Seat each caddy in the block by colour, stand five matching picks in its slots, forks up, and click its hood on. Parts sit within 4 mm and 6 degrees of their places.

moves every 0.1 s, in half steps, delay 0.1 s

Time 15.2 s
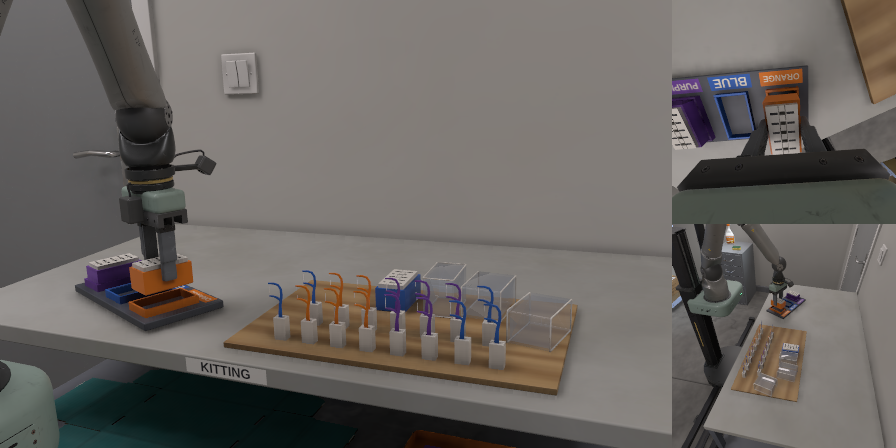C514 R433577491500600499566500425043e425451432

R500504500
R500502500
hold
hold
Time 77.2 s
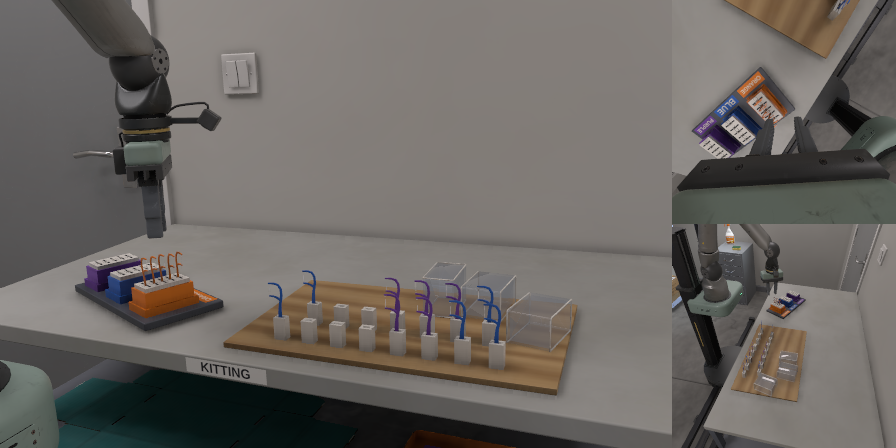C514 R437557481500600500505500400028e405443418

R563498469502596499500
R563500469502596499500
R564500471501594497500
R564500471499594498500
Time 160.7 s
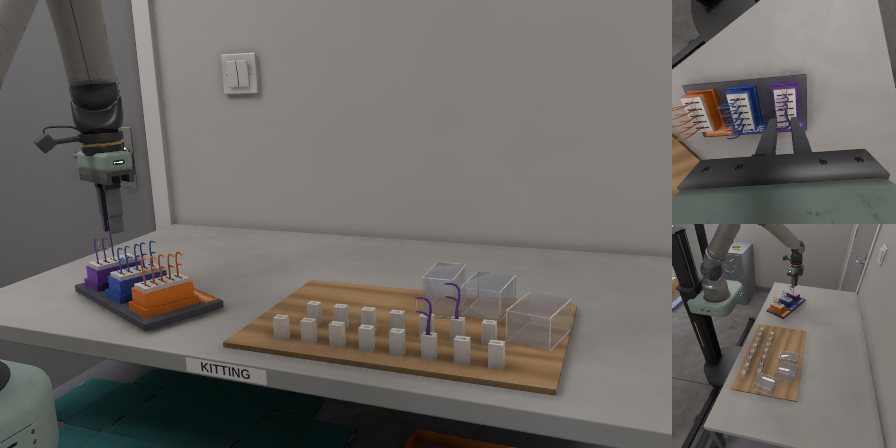C514 R406566523501600499434502575019e421457450

R500510500
R500512500
R500512500
R499512498
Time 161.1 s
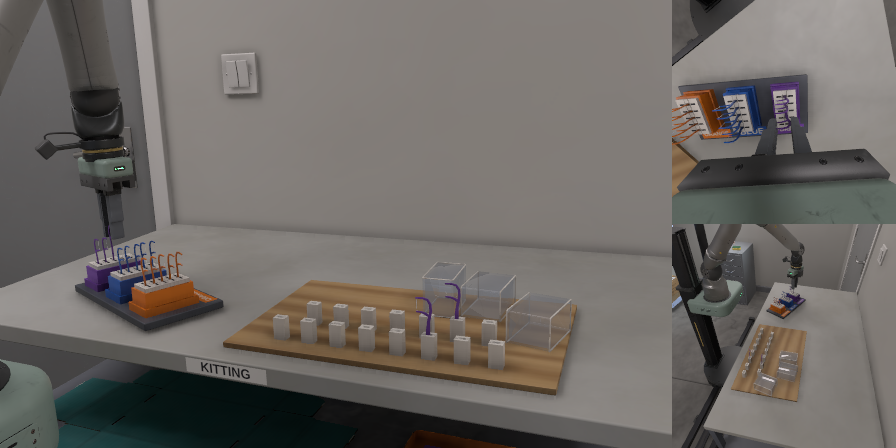C514 R406569523501600499433502575019e421458451

R499512498
R502510499
R501510502
R500510500
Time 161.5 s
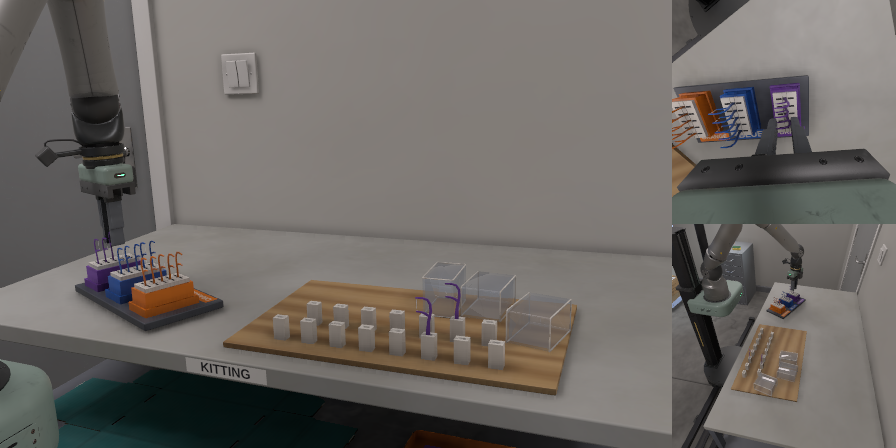C514 R406571522501600499434502575018e422459452

R500506500
R500502500
hold
hold
R500500500500500500510
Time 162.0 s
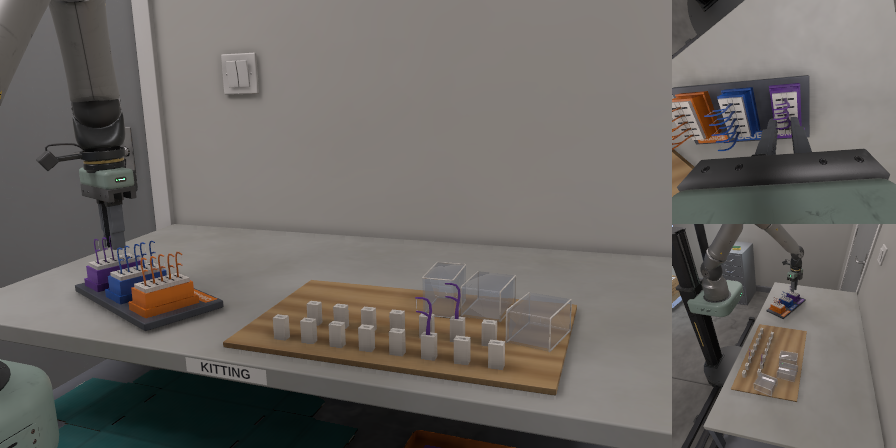C514 R406573523501600499434502575018e422460453

hold
hold
hold
R500496500
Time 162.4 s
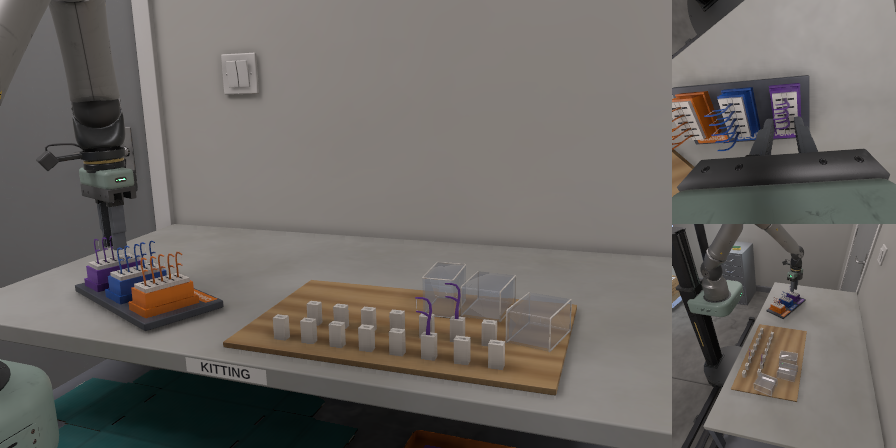C514 R406573523501600499434502575028e422460453

R500482500
R502466499
R509448495
R520438485500504500500
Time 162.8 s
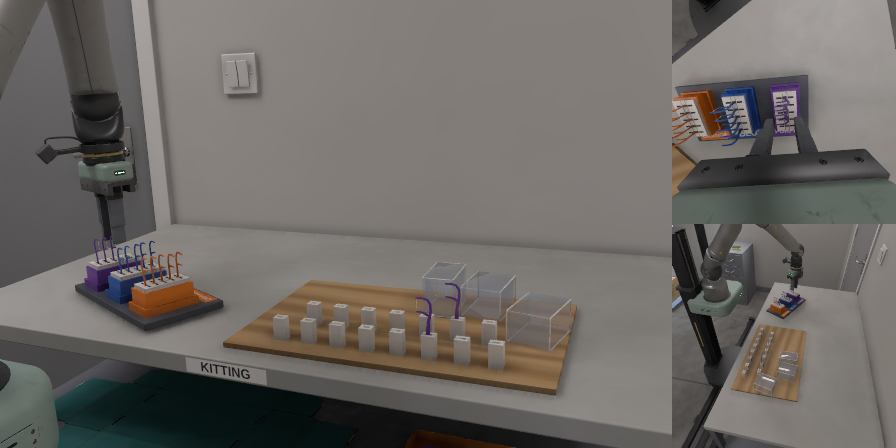C514 R406569523501600499433502575028e421458451

R547448465500522500500
R575466446500542500500
R590482437501560502500
R597492432501570502500
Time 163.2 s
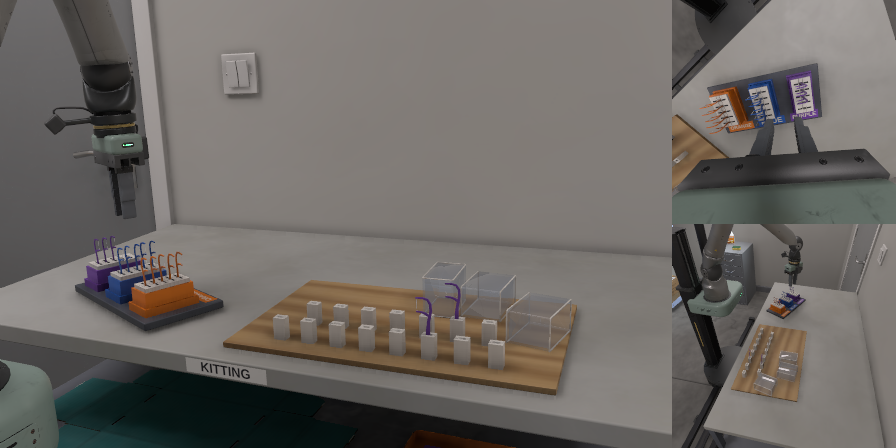C514 R416558515501600499447501585028e420452439

R598498430500574500500
R598500430500576500500
R598500430502576499500
R600500429502576499500
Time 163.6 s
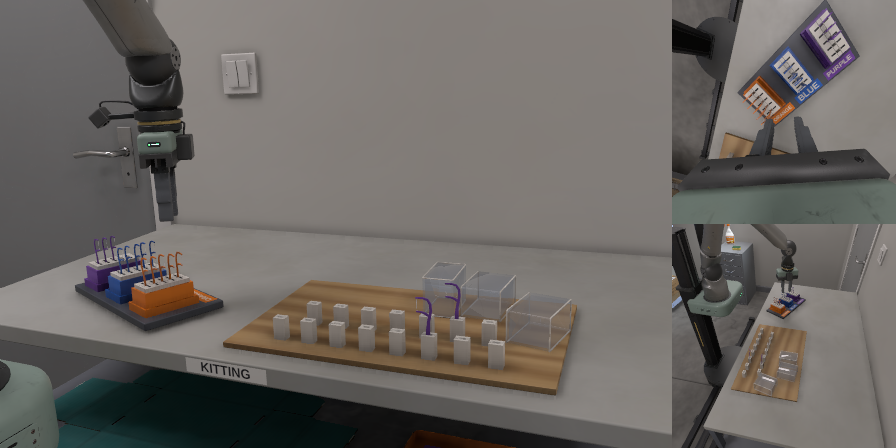C514 R438557500499600500500500600028e418447428

R598500430500574500500
R601500431499574498500
R600502429499574498500
R598500430499574498500
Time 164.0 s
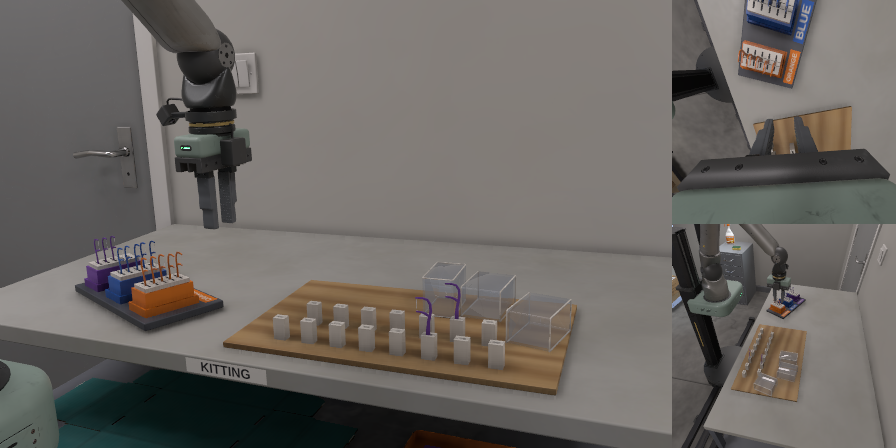C514 R460557485500600501555499584028e419446422

R598500430499574498500
R598500430501576497500
R600500429501574497500
R600500429499574498500
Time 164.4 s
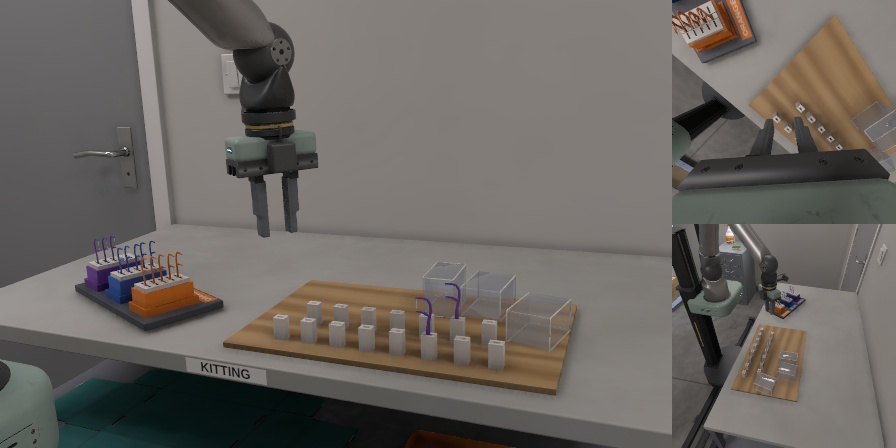C514 R482557469501600501592498540028e424447420

R599502432499574498500
R598502430499574498500
R598502430499564498500
R593506434499550498500
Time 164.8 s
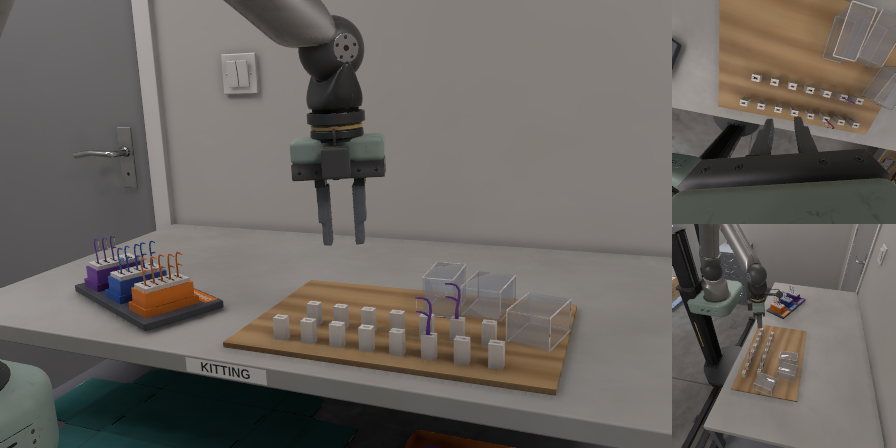C514 R504557454502600500599498484028e434451420

R578516443499526498500
R561528457499508498500
R538536474
R516536490
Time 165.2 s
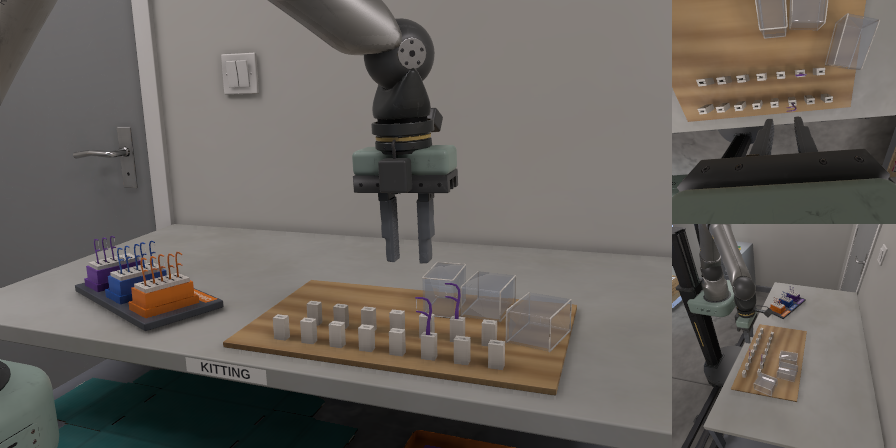C514 R522561442503600499592497461028e445457420

R502526499
R500516500
R500508500
R500504500
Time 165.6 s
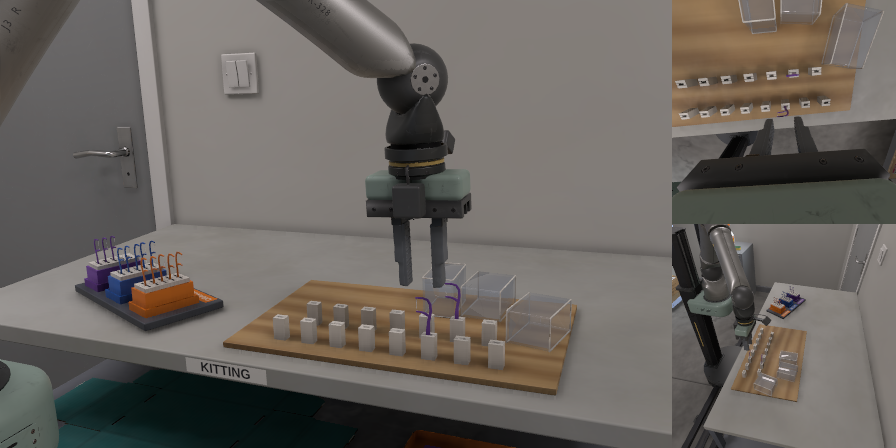C514 R524567440503600499592497461028e449459421

hold
hold
hold
R498512501
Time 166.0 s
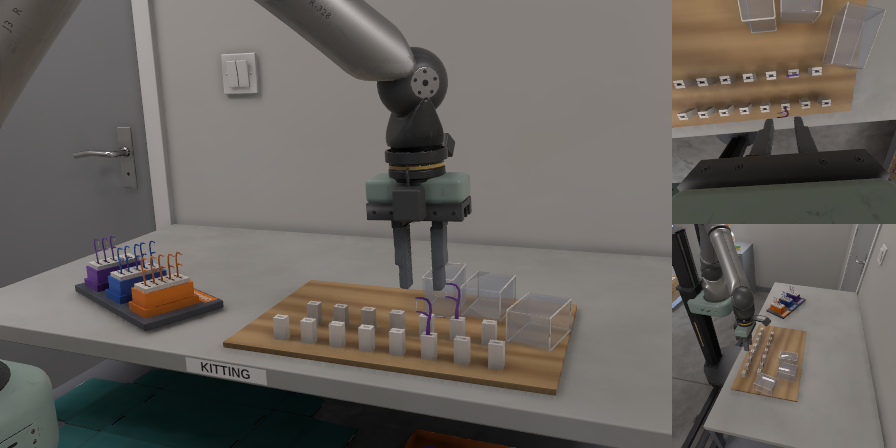C514 R524567440503600499592497461028e449459421

R498524501
R498532501
R498534501
R500528500
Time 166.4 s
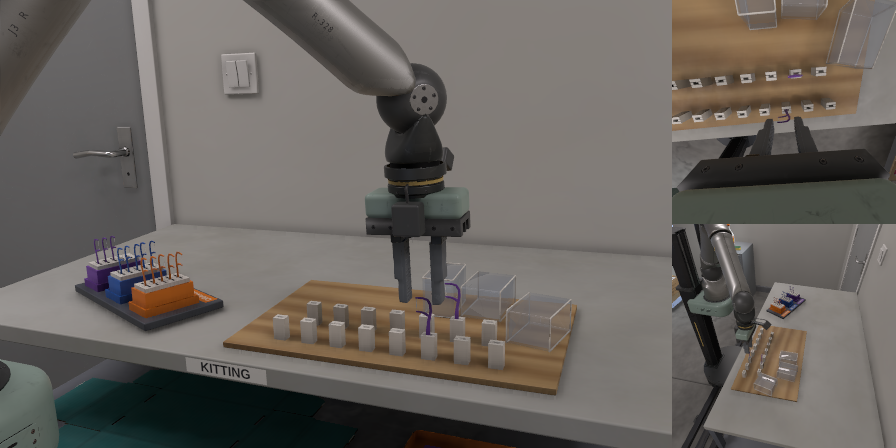C514 R523573440503600499592497461028e450461421

R500518500
R500508500
hold
hold
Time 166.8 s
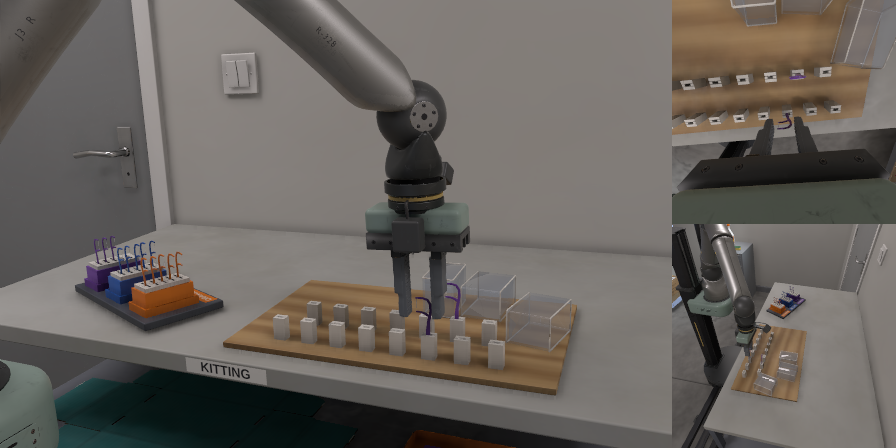C514 R524576440503600499592497461028e452462422

R500500500500500500488
hold
R500498500
R500484500
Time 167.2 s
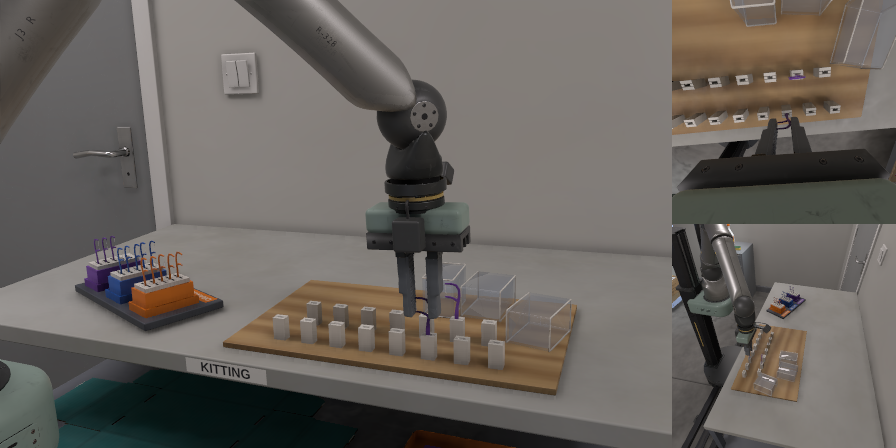C514 R524576440503600499592497461019e452462422

R500464500
R498436501
R493414505500498500500
R474406517501488502500
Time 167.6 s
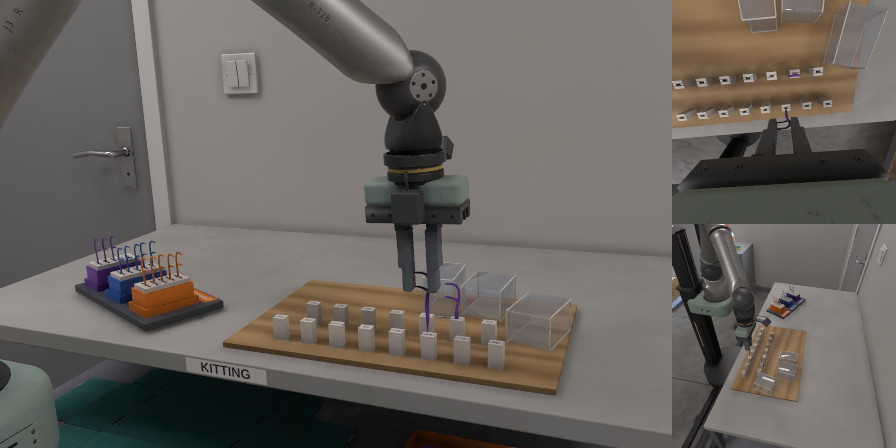C514 R523565440503600499592497461019e449459421

R455414535501476502500
R433436551501456502500
R416460563501436502500
R409482568499430503500
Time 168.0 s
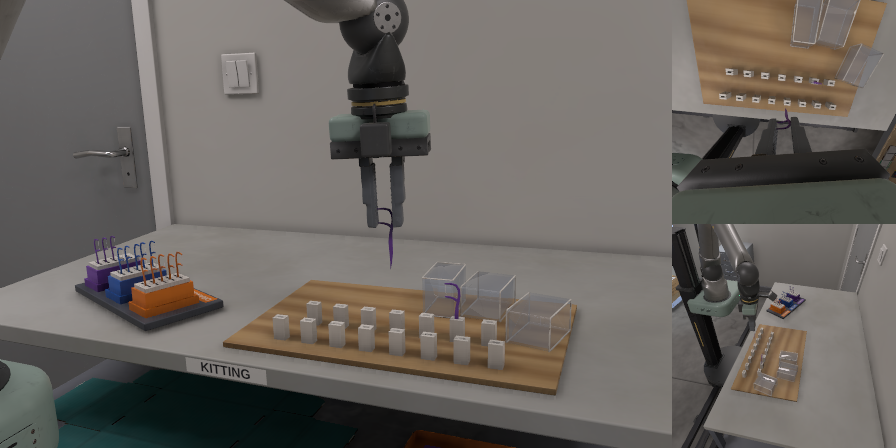C514 R511549449503600500599498486019e436452418

R406494571499430503500
R406500571501428502500
R404500570501428502500
R404500570501430502500
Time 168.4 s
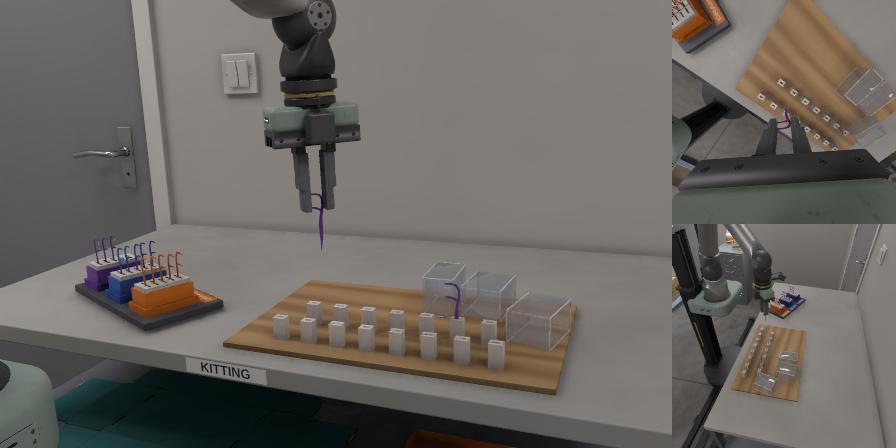C514 R491548464501600501592498540019e425447418

R404500572501430502500
R406500571498430501500
R406500571498430501500
R405500569499428503500
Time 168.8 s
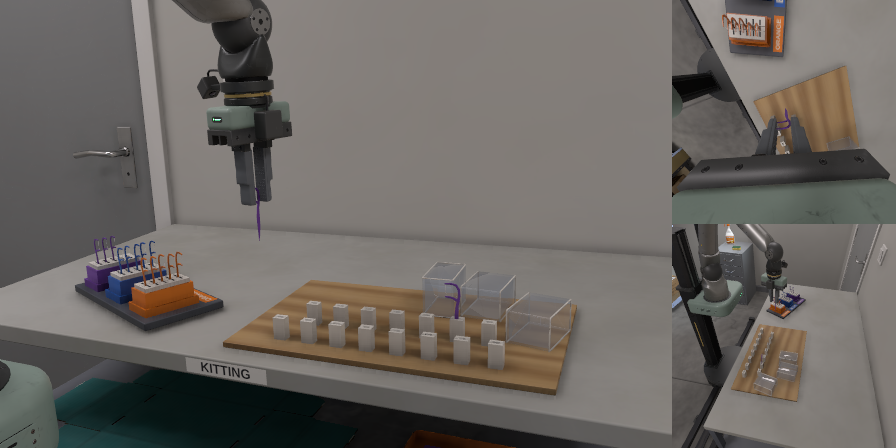C514 R469547480501600500558499582019e418445419

R405498569501428502500
R406500571501430502500
R406500571498430501500
R406500571498430501500e509508526
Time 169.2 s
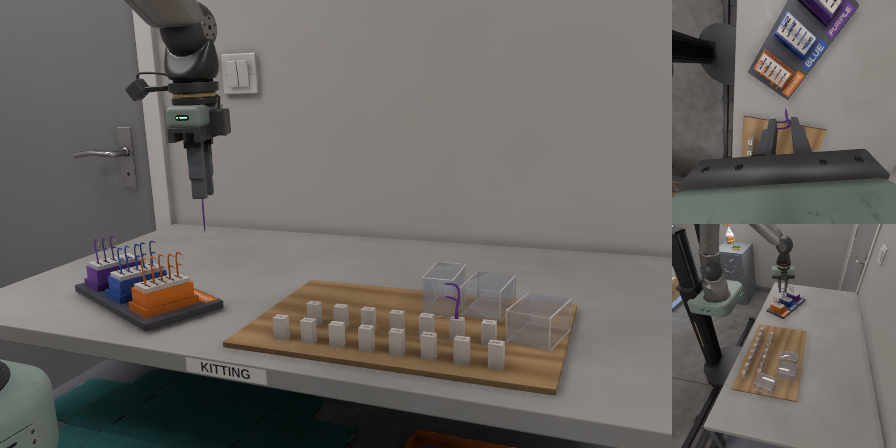C514 R448547495500600500506500600019e415445422

R404500570500430500500
R405500569500430500500
R405500569500432500500
R410506570500444500500
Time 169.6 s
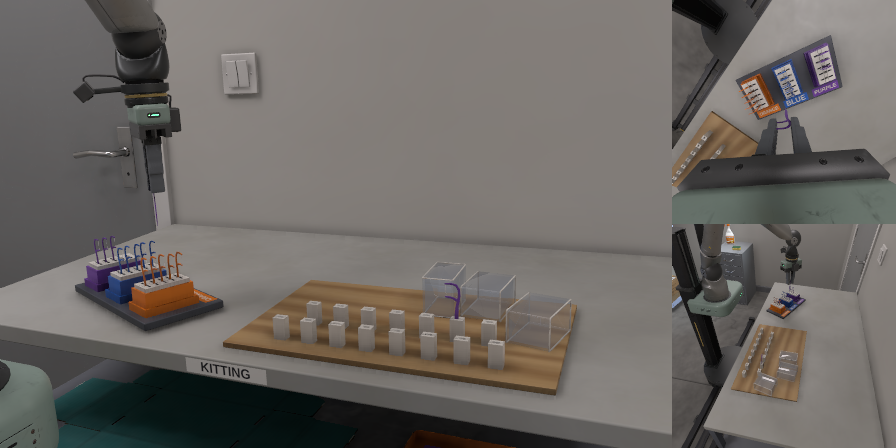C514 R427547510501600498454502589019e417447430

R416512563500462500500
R431526552500480500500
R451540536
R475548519
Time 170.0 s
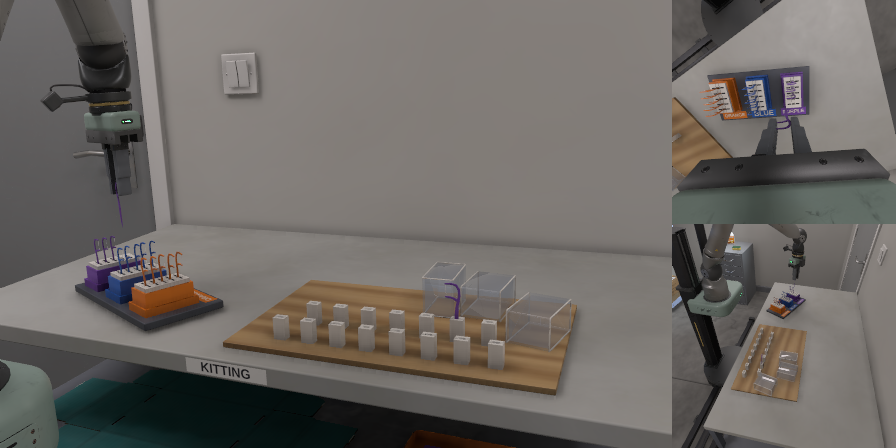C514 R410551523501600498433502574019e419452442

R494546506
R500536500
R499526498
R499516498
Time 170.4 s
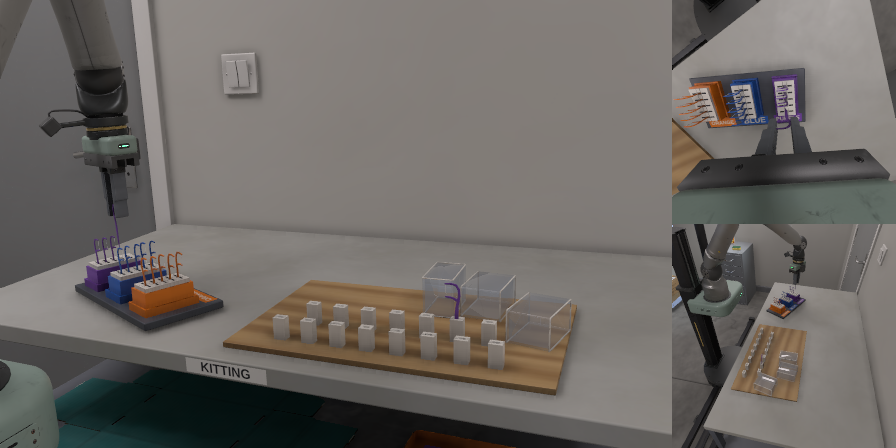C514 R408560524501600499433502574019e420456448

R502508499
hold
R500500500
hold
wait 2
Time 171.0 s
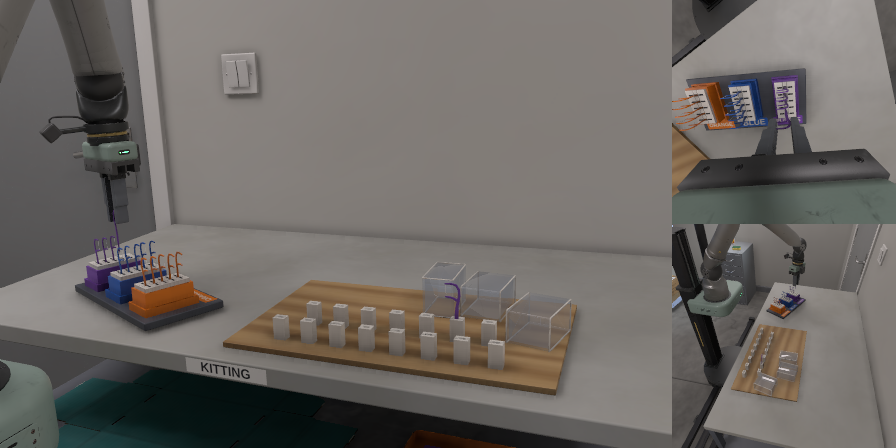C514 R408562524501600499433502575019e420457449

R501504502
R501510504
R501512502
R500510500
R500510500
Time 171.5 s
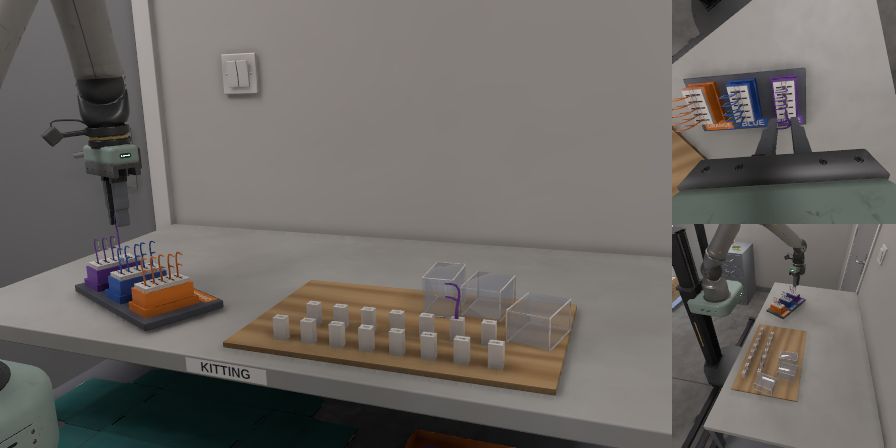C514 R408564525501600499433502575019e421457450

R500512500
R500512500
R500512500
R500512500
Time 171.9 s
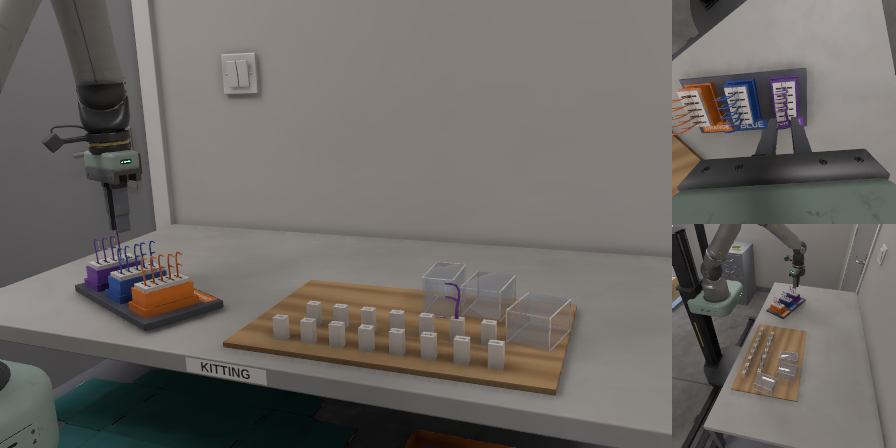C514 R408566525501600499433502575019e421458451

R499512498
R499510498
R500510500
R500512500
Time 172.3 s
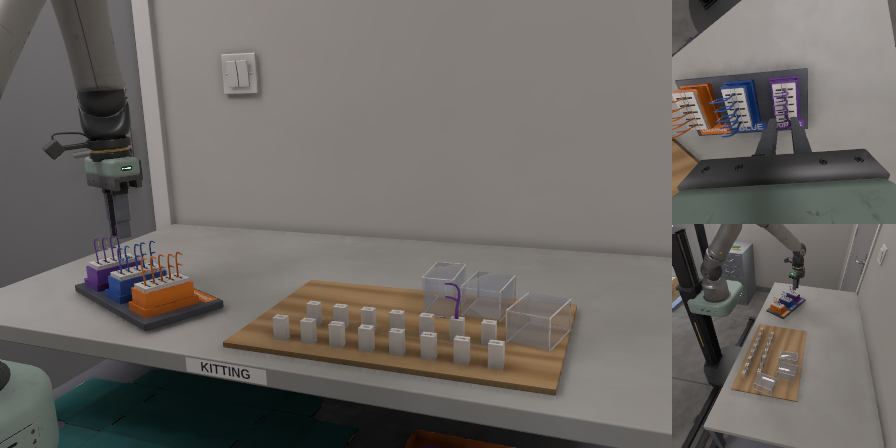C514 R408569525501600499433502575019e421459452

R500512500
R500512500
R500512500
R500510500
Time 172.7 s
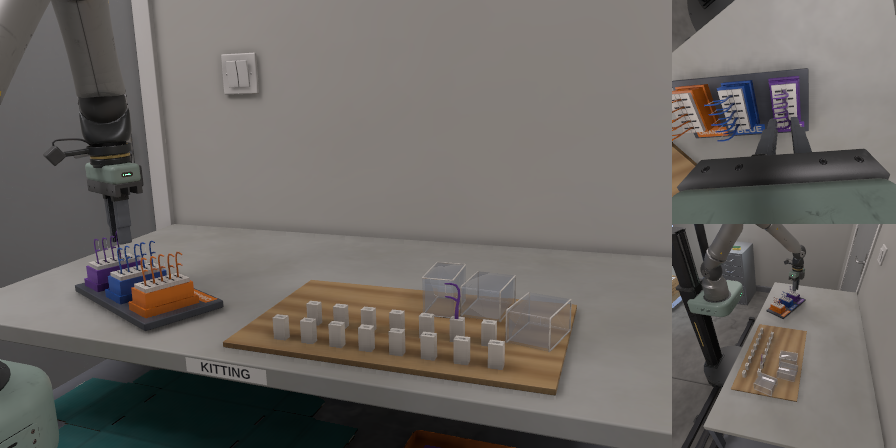C514 R408571525501600499433502575018e422460453

hold
hold
R500500500500500500510
hold
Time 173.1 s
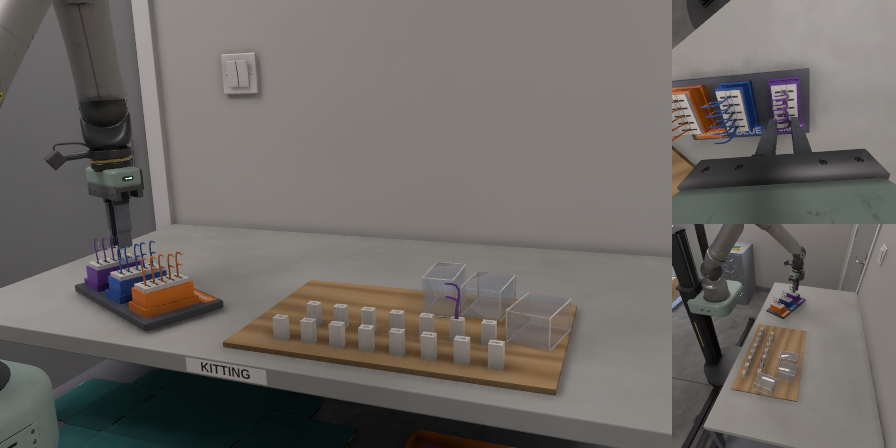C514 R408573525501600499433502575018e422460454

hold
hold
R500498500
R500486500
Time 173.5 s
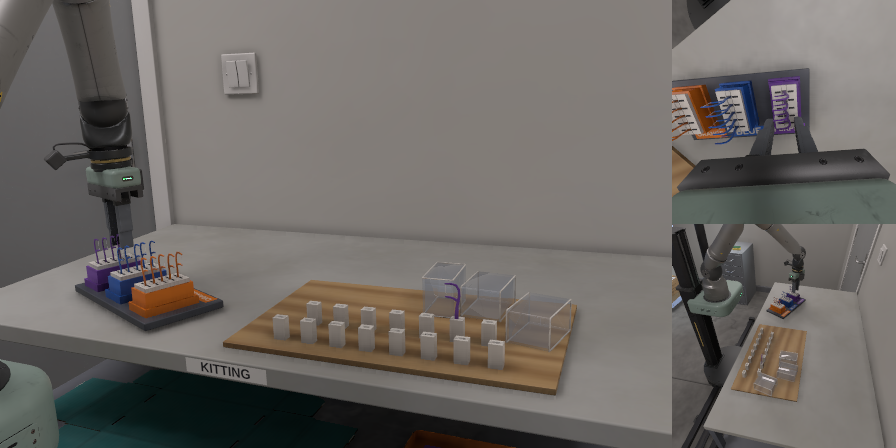C514 R408573525501600499433502575028e422460454

R500472500
R506454498
R514442493
R537444479501512502500
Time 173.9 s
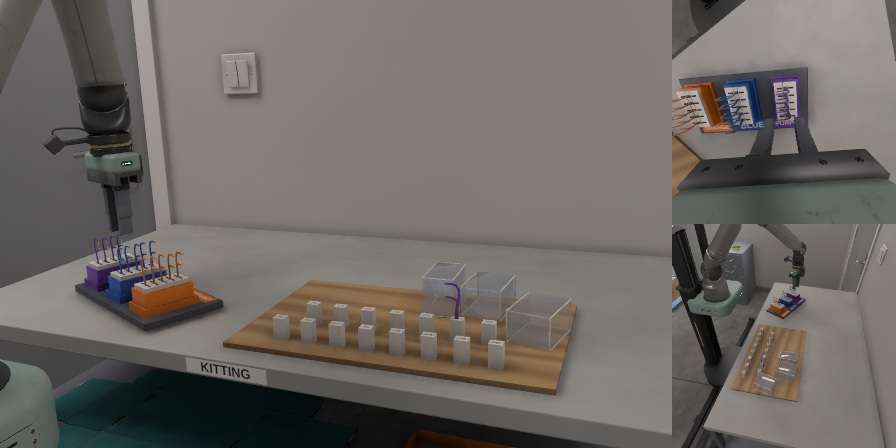C514 R409565524501600499433502575028e421458451

R565458462501530502500
R586476449500548500500
R595490444500562500500
R598498442500570500500
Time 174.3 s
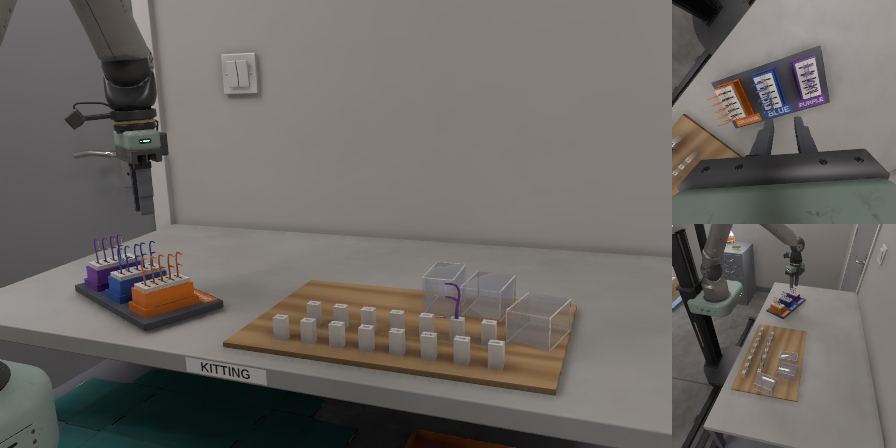C514 R424557515500600499456501590028e421452440

R600500442500572500500
R598500442500570500500
R598500442500570500500
R600502442500570500500
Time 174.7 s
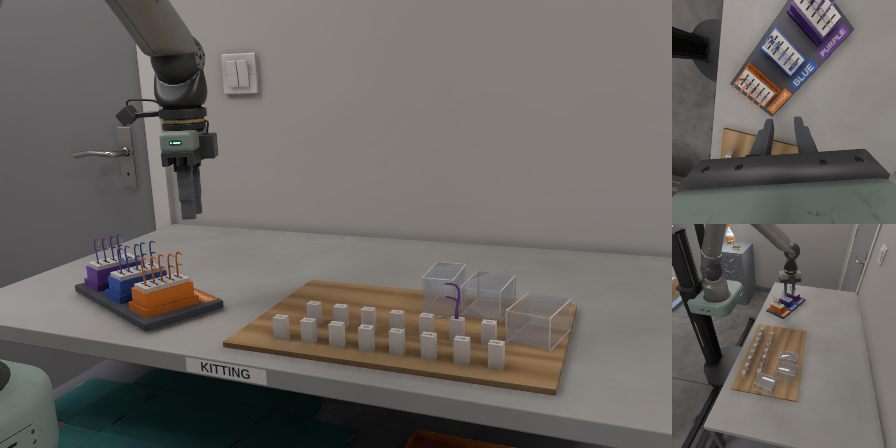C514 R446557503499600500509500600028e422449432

R600500442502570499500
R601500444501570497500
R599500444499570498500
R600502442500570500500
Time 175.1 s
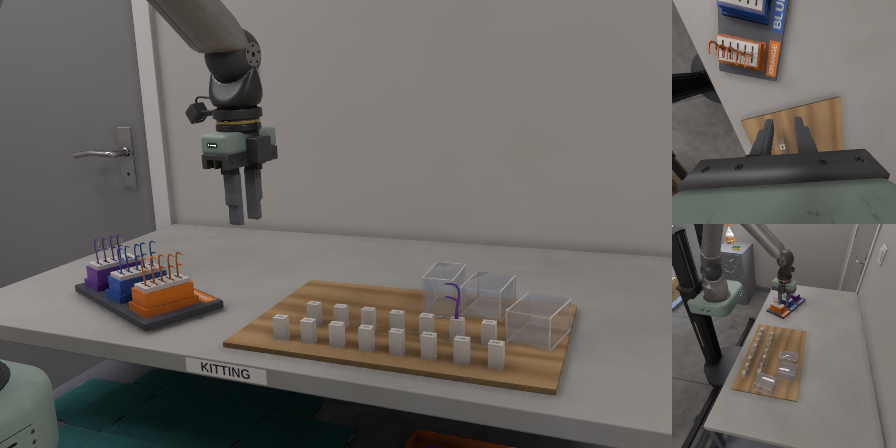C514 R469557490500600501559499580028e425449427

R600500442499570498500
R598500442499570498500
R598500442501570497500
R600502440499570498500
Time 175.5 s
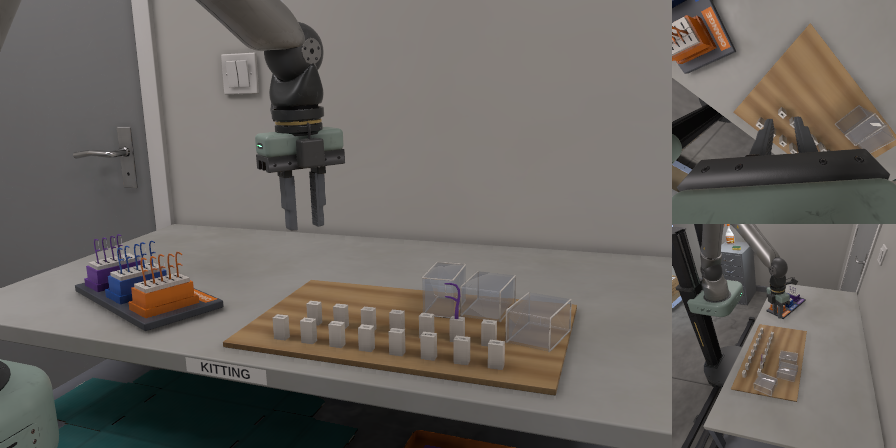C514 R491557478501600501593499538028e431451426

R600500442499570498500
R601502444499570498500
R600502440499570498500
R597504443499556498500
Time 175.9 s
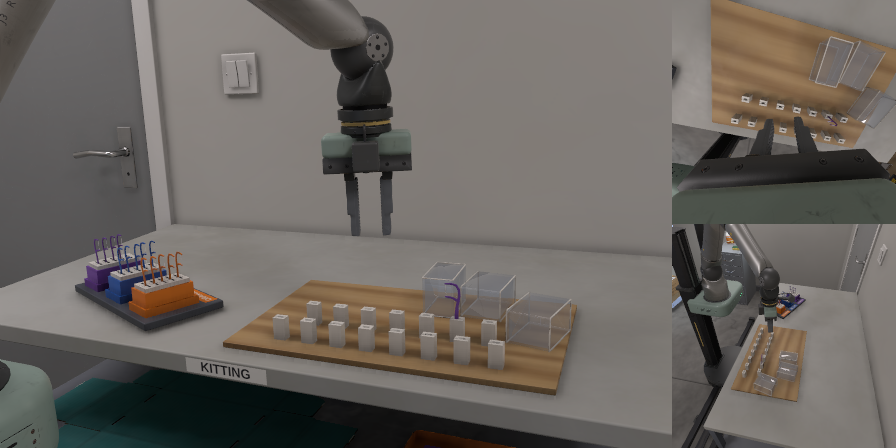C514 R513557465502600500599498484028e440456427

R592508447499536498500
R576520457499518498500
R556530468
R531534481
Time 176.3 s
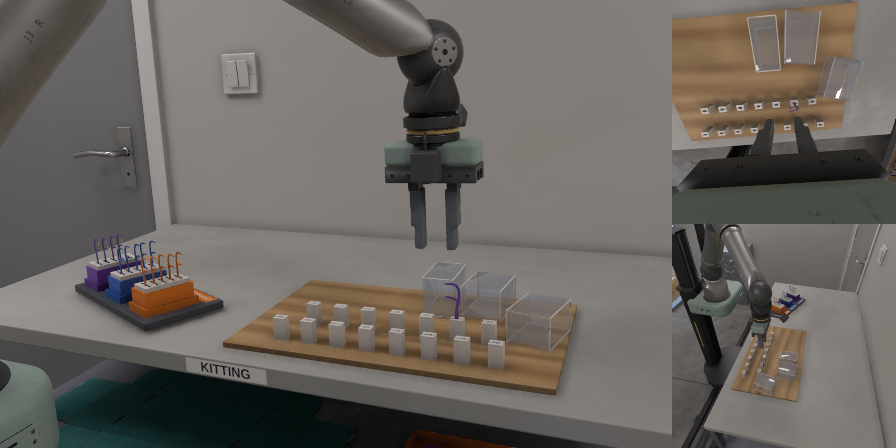C514 R531560454502600499592498461028e451463427

R512534492
R502524499
R501514502
R500508500
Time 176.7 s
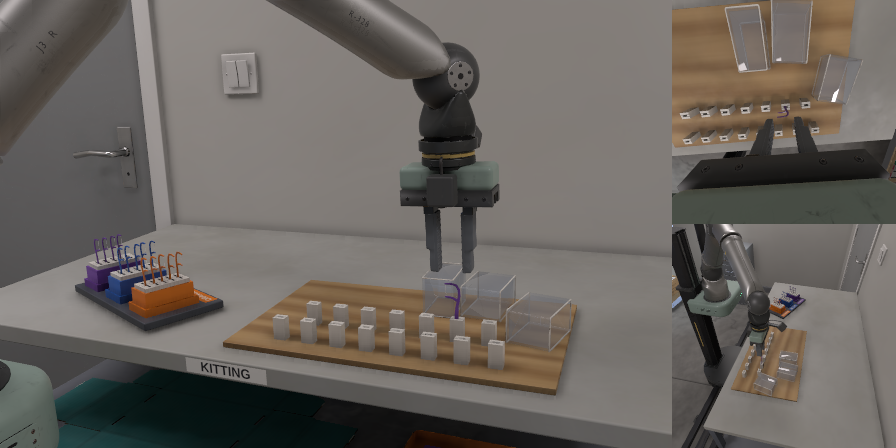C514 R534567452502600499592497461028e456467428

hold
R500502500
hold
hold
R498508501
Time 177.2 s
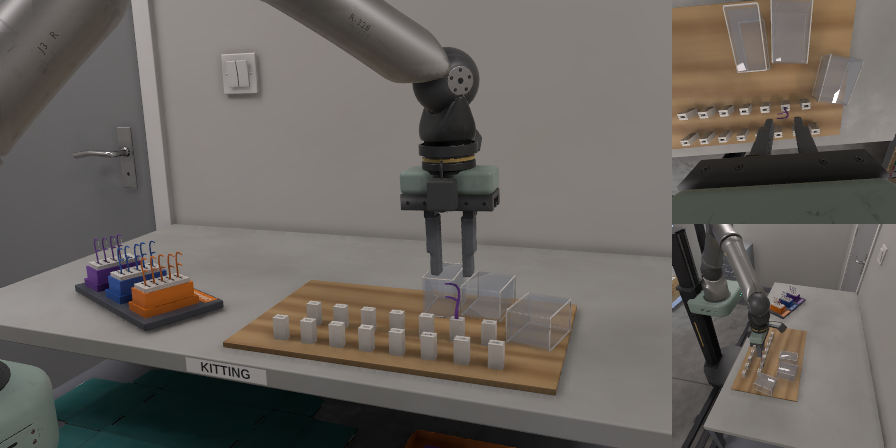C514 R534568452503600499592497461028e456468428

R497518499
R497528499
R500534500
R500532500
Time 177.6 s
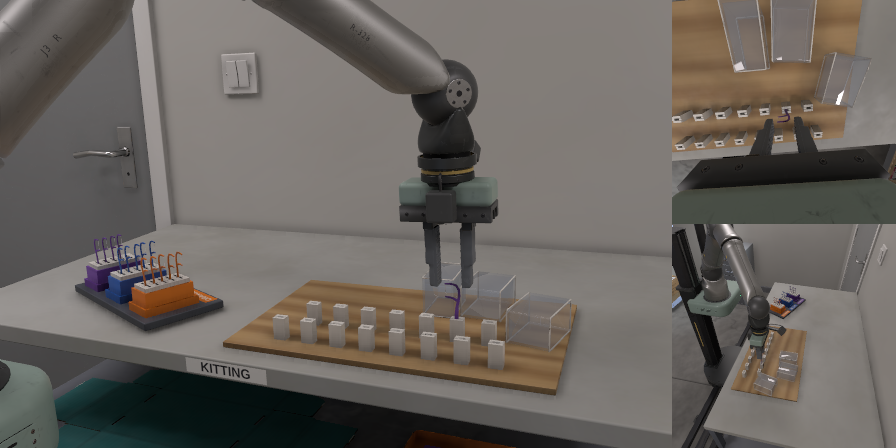C514 R534572452503600499592497461028e457468428

R500522500
hold
hold
R500500500
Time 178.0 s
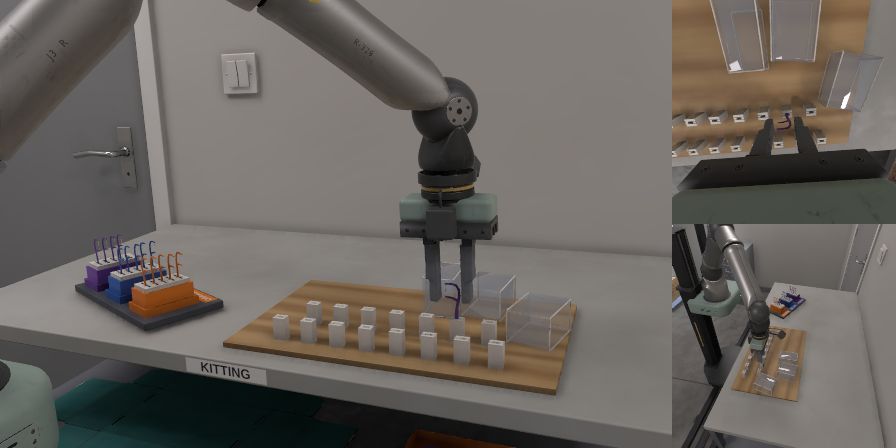C514 R534576452503600499592497461028e459470429

hold
R500502500500502500488
hold
R500500500500500500500
hold
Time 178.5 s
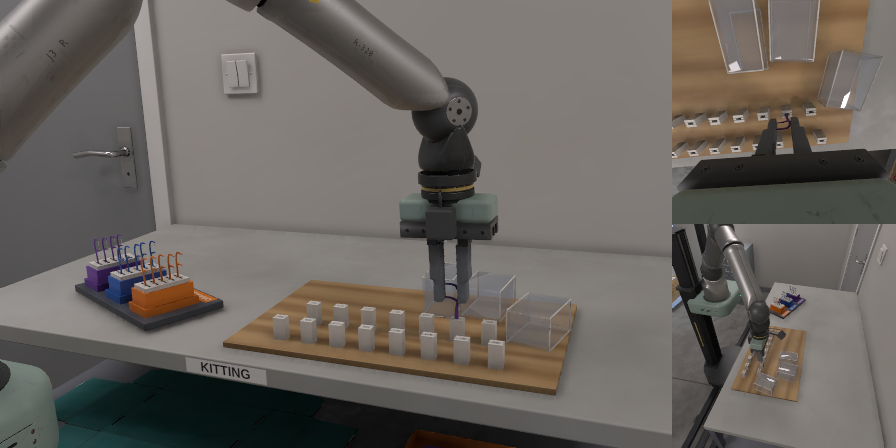C514 R534576452503600499592497461019e459470429

R498498501
R498484501
R498464501
R499434503
R493412505500498500500
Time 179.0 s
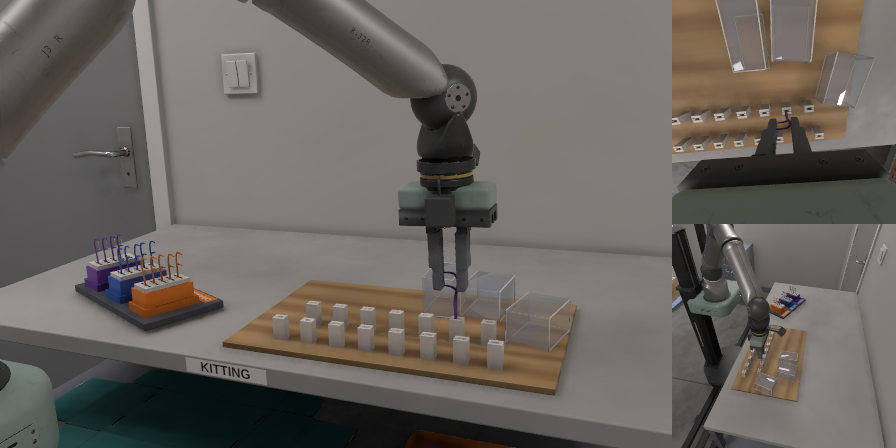C514 R534570452503600499592497461019e458469428

R474406516500488500500
R453412529500476500500
R429436546501456502500
R410462557501438502500
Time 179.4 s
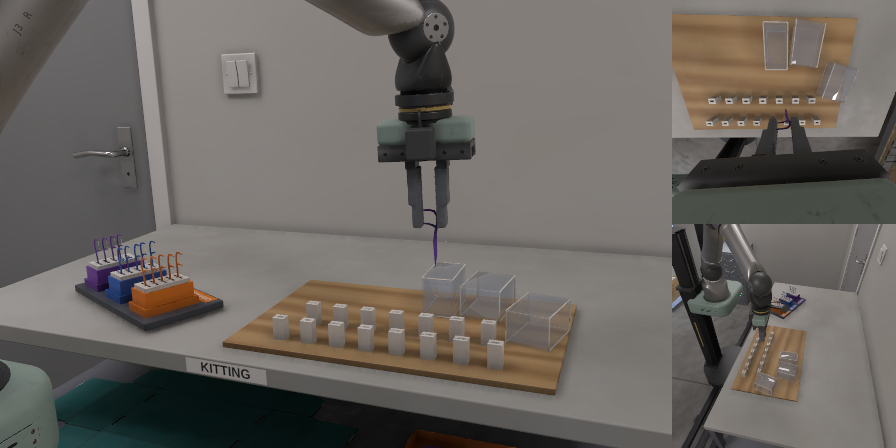C514 R526551457503600499596497474019e448460426

R401484562499430503500
R399494563499428503500
R399500563501428502500
R399500563501428502500
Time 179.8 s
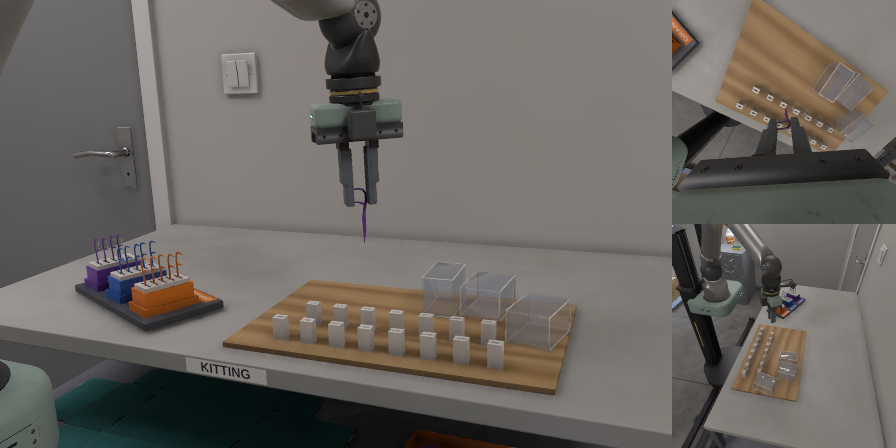C514 R504548470502600500596498527019e436453424

R399500563499430503500
R399500563499430503500
R398500561498430501500
R399500563498430501500
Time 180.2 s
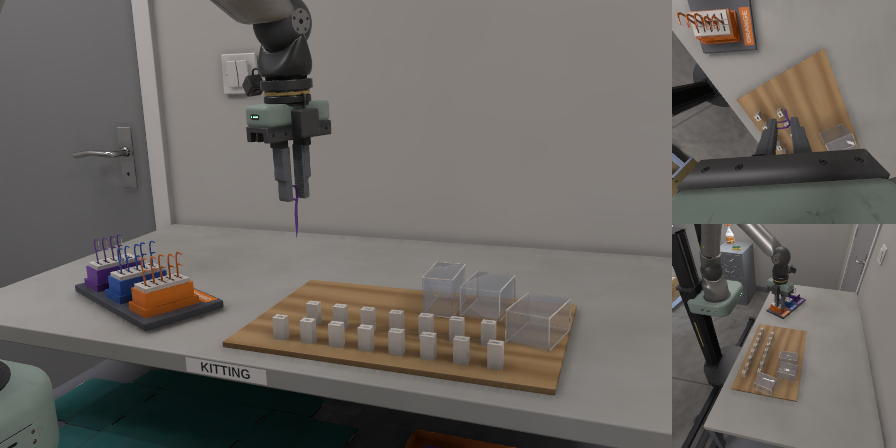C514 R482548484501600500568499573018e427449424

R399500563499430503500
R399500563499430503500
R399500563501430502500
R399500563500430500500
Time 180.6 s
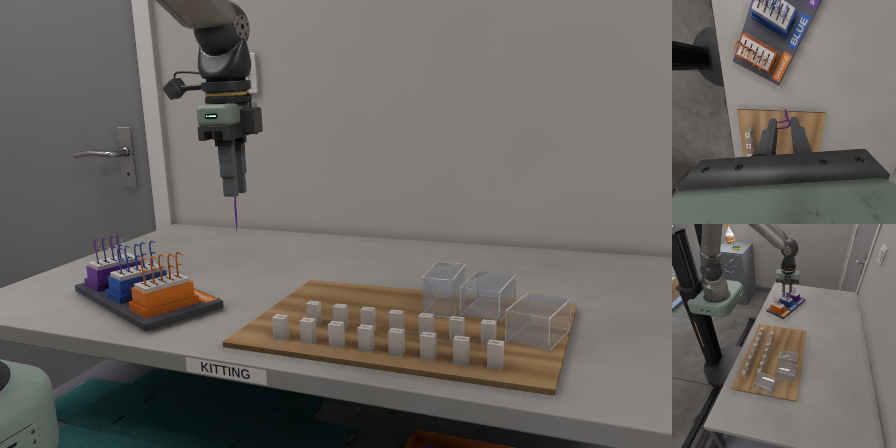C514 R459547498500600499520501598018e422448427

R400500560498430501500
R399500563498430501500
R399502563500428500500
R399500563500432500500
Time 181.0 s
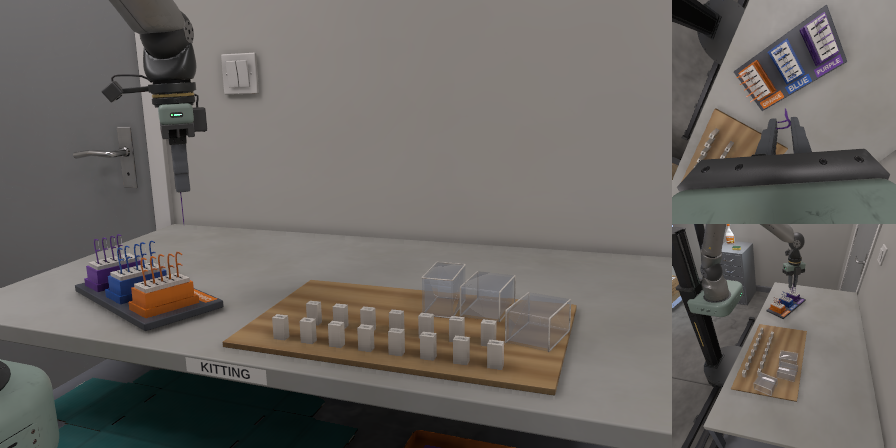C514 R437548511501600498466502594018e419449432

R402504560500446500500
R410512557500460500500
R427526547501478502500
R448540533
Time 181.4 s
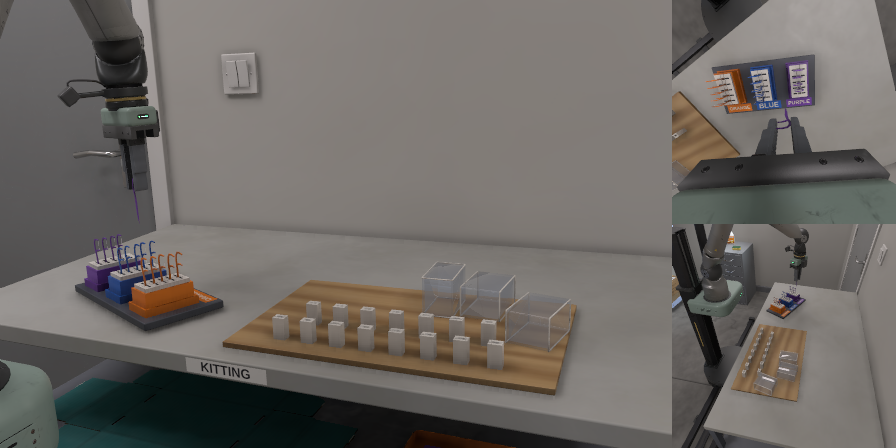C514 R416549524502600498434502575018e419452441

R472548518e511520532
R491548505
R500538500
R499526498
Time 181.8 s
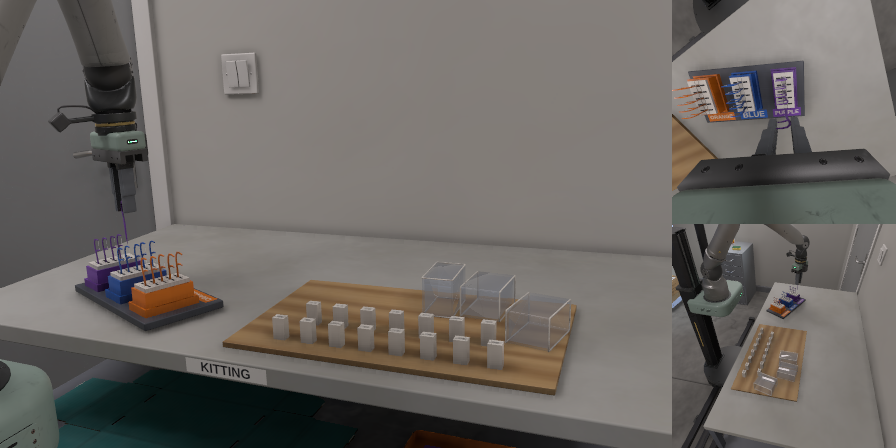C514 R411560527501600499433502574018e421457449

R499516498
R502508499
hold
hold
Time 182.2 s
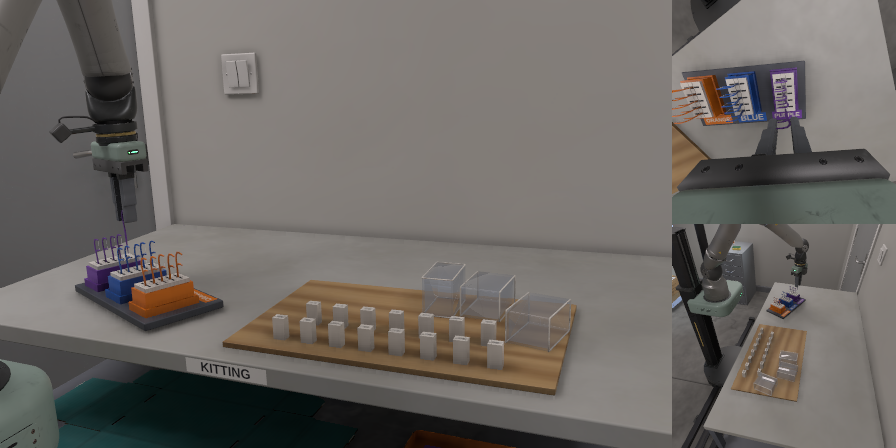C514 R411562527501600499433501575018e421458451

R500500500
R500504500
R500506500499500498500
R500508500
R500510500
R500512500
